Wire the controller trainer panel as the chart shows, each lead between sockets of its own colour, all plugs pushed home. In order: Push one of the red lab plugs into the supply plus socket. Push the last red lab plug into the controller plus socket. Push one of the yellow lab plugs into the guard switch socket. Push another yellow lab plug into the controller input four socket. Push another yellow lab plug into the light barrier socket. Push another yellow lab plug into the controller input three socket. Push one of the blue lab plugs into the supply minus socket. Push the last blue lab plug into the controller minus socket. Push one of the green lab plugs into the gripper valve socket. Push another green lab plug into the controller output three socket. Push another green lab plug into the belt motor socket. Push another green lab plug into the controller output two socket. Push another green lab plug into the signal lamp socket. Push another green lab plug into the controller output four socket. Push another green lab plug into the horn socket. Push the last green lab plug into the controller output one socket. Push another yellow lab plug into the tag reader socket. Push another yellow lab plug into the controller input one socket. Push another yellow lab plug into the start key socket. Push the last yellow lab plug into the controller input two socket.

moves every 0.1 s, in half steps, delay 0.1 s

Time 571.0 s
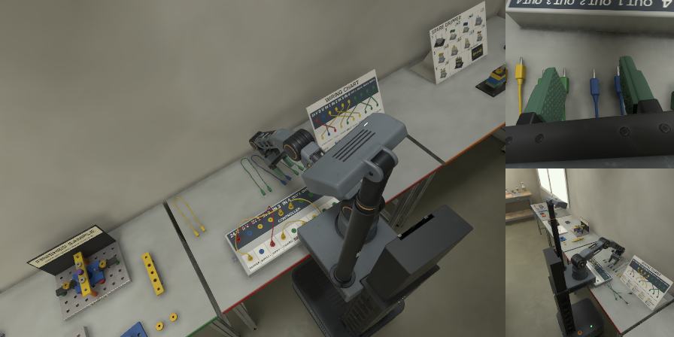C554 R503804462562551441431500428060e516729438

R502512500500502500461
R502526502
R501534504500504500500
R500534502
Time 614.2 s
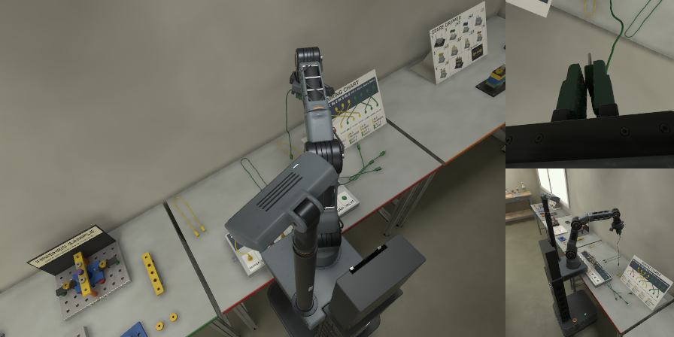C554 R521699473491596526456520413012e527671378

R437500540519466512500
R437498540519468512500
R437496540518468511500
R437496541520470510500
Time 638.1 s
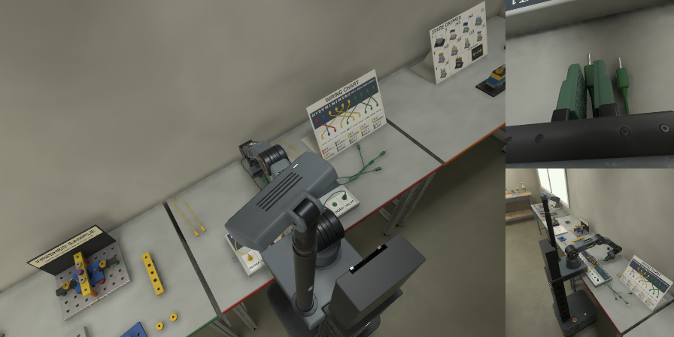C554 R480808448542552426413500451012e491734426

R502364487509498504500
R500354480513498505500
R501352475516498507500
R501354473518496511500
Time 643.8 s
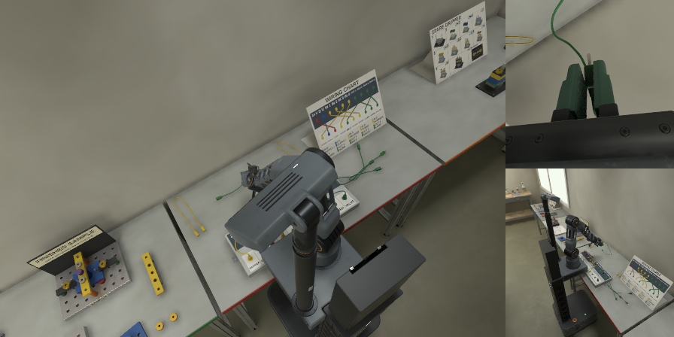C554 R463768437472567568404480480012e518670366

B459500500
B449500500
B441500500
B437500500
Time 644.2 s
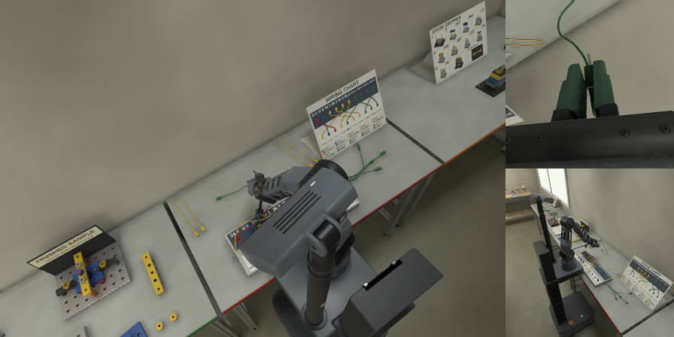C554 R471768424472567568404480480012e526670353

B437500500
B442500501
B449500501
B460500500
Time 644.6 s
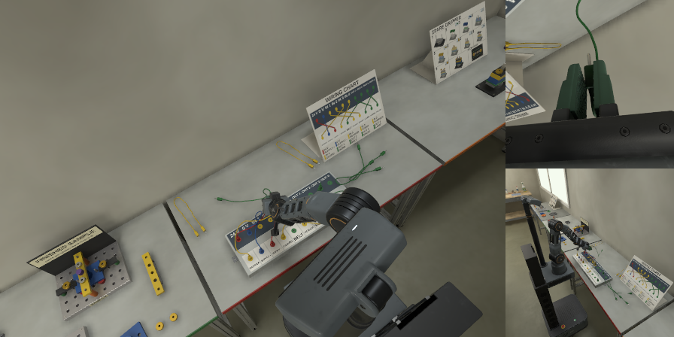C554 R485768402472567568404480480012e540670332

B473500500
B487500500
hold
hold
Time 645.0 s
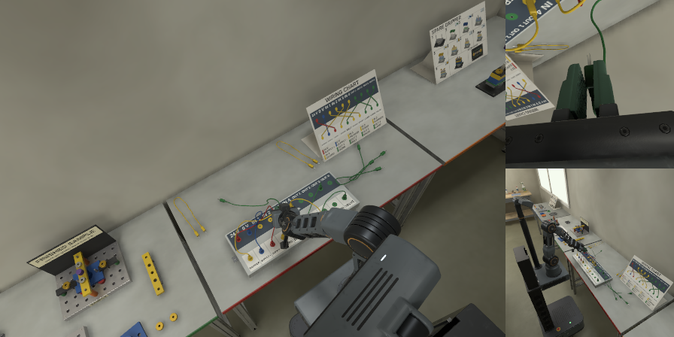C554 R492767391472567568404480480012e547670321

hold
hold
hold
hold
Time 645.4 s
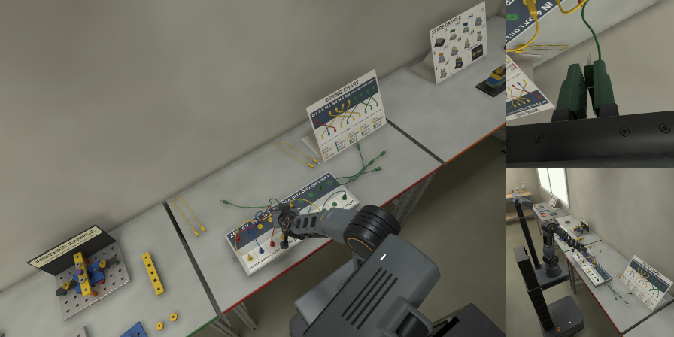C554 R492768392472567568404480480012e547670321

hold
hold
R500528500495500495500
R506558499489500488500
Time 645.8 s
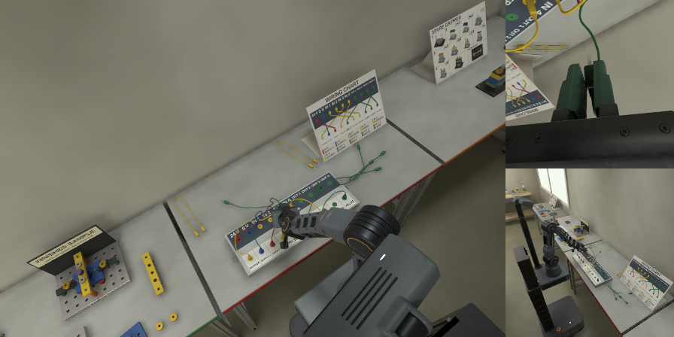C554 R492768392472567568404480480012e547670321

R521580492481502479500
R541582481476506474500
R562566475476508474500
R566550474479508478500
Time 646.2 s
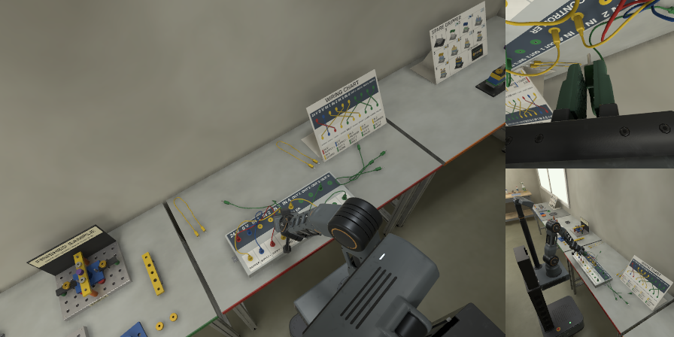C554 R496782390482578560402490484012e538672329

R547554482487506484500
R523564491
R506556499
R502536498
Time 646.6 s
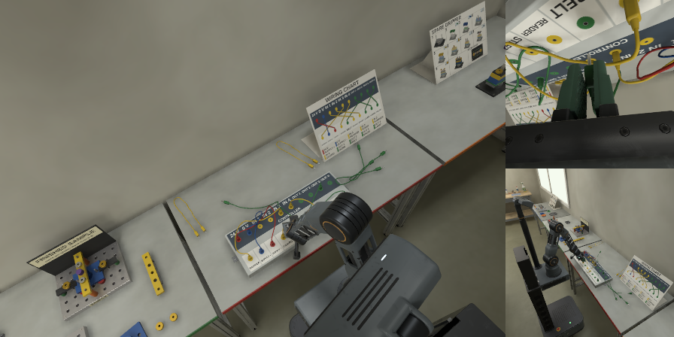C554 R505794386494585552401500488012e534675335

R499516496498500502500
hold
hold
hold
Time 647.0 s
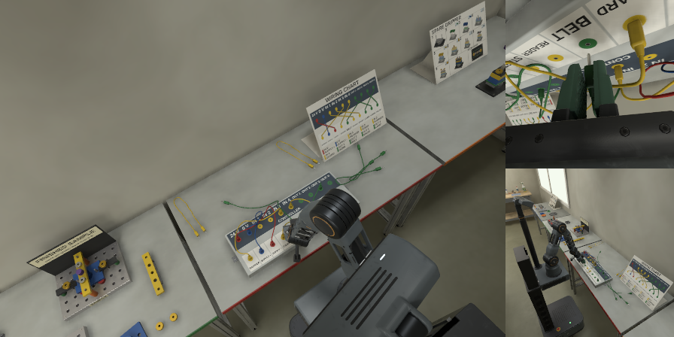C554 R505799386493585552401500488012e530678339

hold
hold
R502500500
hold
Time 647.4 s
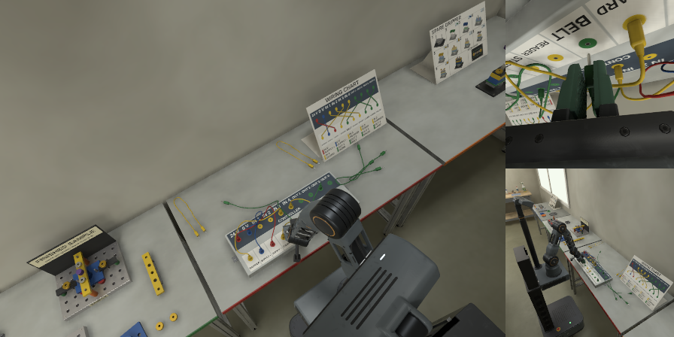C554 R505799386493585552401499488012e530678339

hold
hold
R500508500502500500500
R498516500
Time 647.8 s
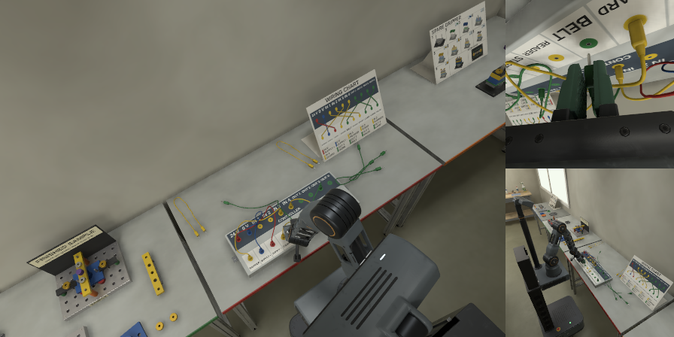C554 R506799386493585552401499488012e530678339

R498518500
R500514500
R500512500
R500512500
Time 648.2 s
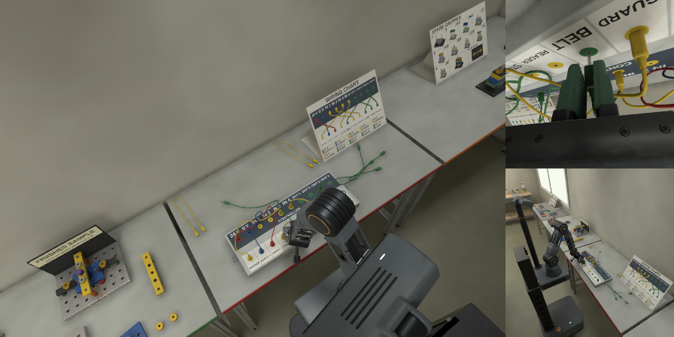C554 R505802386493585553401500488012e527680341

R500510500
hold
hold
hold
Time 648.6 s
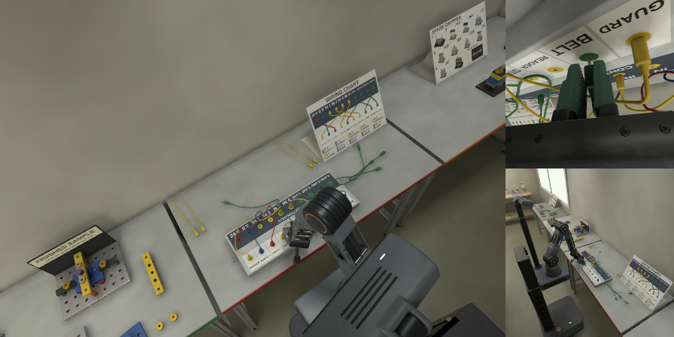C554 R505804386493584553401500488012e526681343

hold
hold
hold
hold
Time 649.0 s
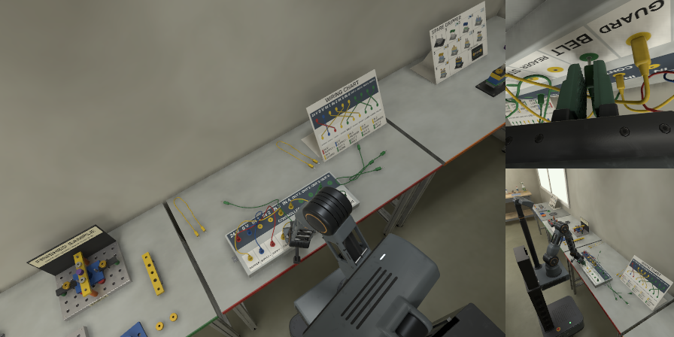C554 R505804386493584553401500488012e526681343

hold
R502510498
R502518498
R502522498
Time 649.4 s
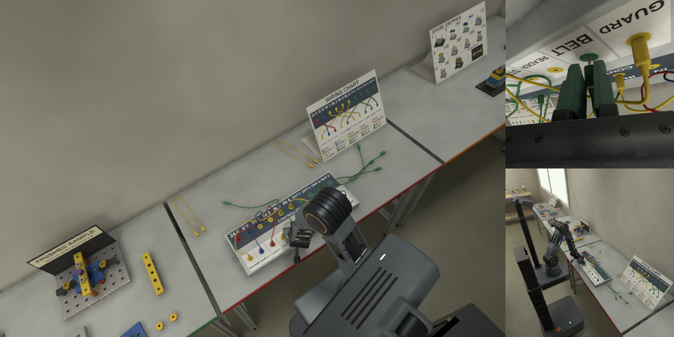C554 R505804386493584553401500488012e526681343

R502520498498500500500
R502518498
hold
hold
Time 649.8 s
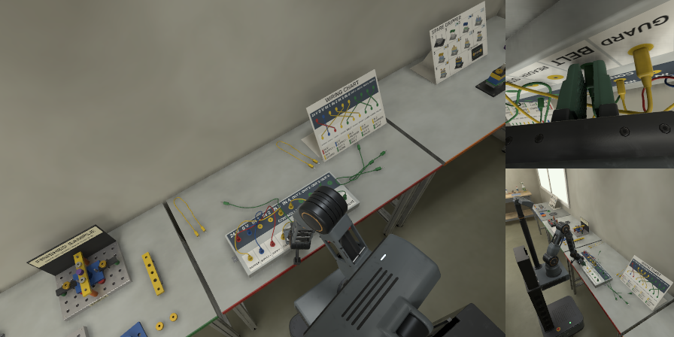C554 R505807386493584554401499488012e524683345

hold
hold
hold
hold
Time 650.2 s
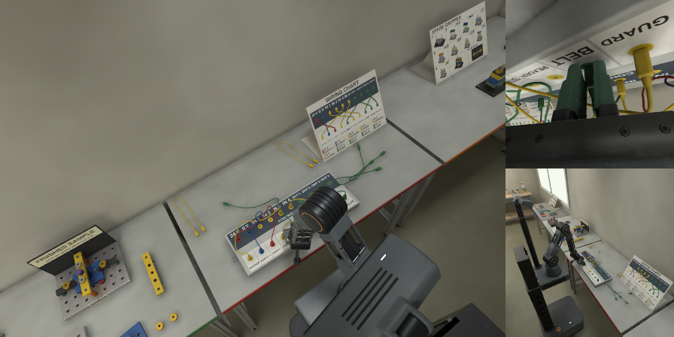C554 R505807386493584554401499488012e524683345

hold
hold
hold
hold
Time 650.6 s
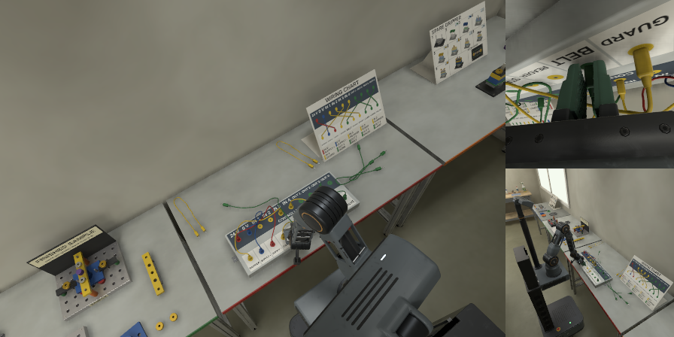C554 R505807386493584554401499488012e524683345

R500500500500500500500
hold
hold
hold
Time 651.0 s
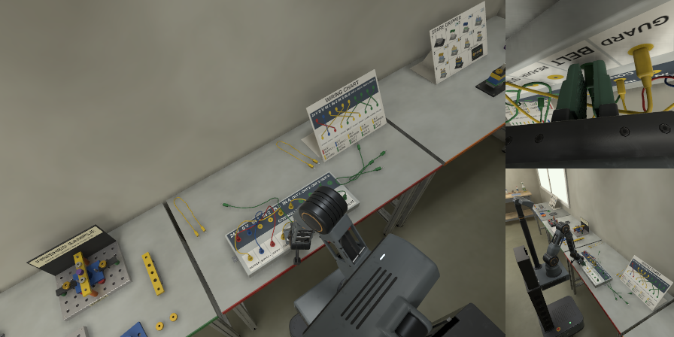C554 R505807386493584554401499488012e524683345

R500500500500500500515
R500500500500500500512
hold
hold
hold
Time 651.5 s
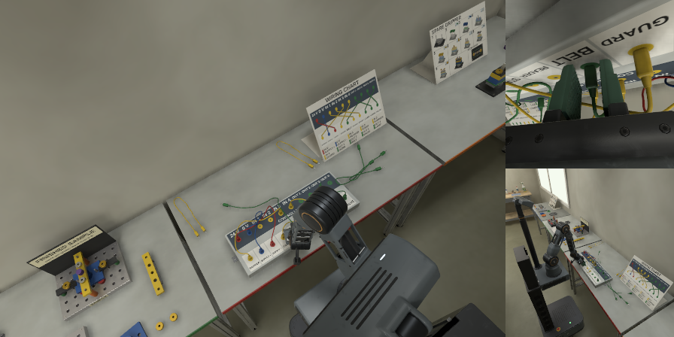C554 R505807386493584554401499488024e524683345

hold
R495494503500500502508
R484474511503500505500
R470448522511498512500
R459414531519498521500
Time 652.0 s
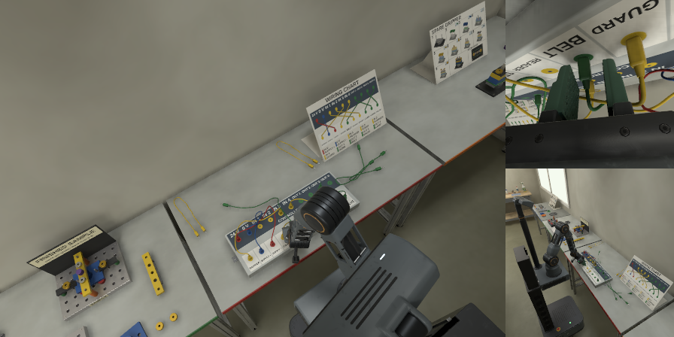C554 R503803388490582556401497488032e525682343

R452390534524498526500
R452374532526498527500
R457368529526500527500
R466368521524500528500
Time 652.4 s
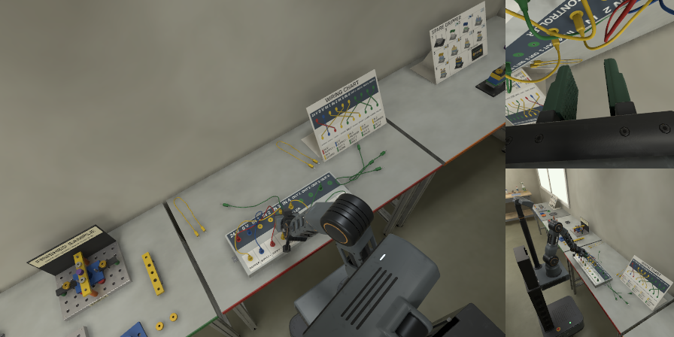C554 R494780394476569568403481485032e536674332

R473366516524500530500
R479364508522500530500
R484364503520502529500
R489364498521504531500
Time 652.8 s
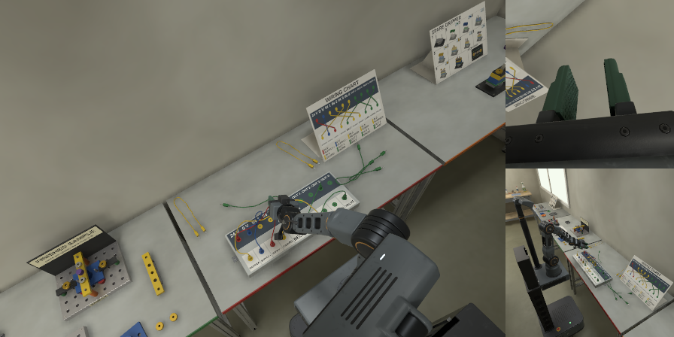C554 R489752397464551578409464481032e551669318

R495364495517504531500
R500366492511506534500
R499386494501510535500
R485448505479514529500
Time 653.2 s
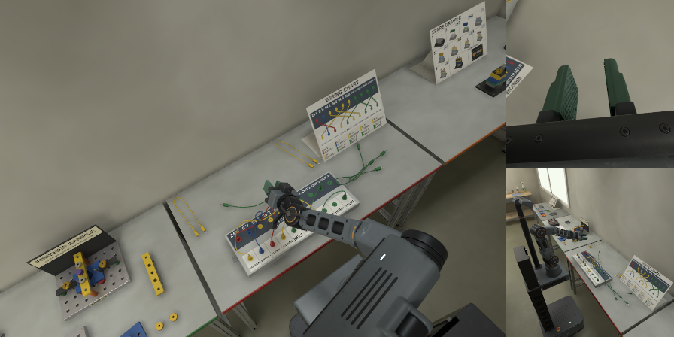C554 R488724395457533584418446480032e565670305

R469508517462514522500
R454548524455514517500
R450562525453514518500
R448568527453516518500
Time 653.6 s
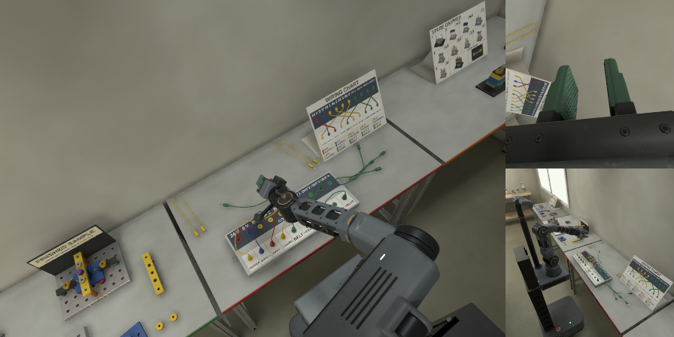C554 R481726399459548578427432504032e562669308

R450568527455518517500
R450568527455520519500
R452568526455520519500
R453570528457522519500
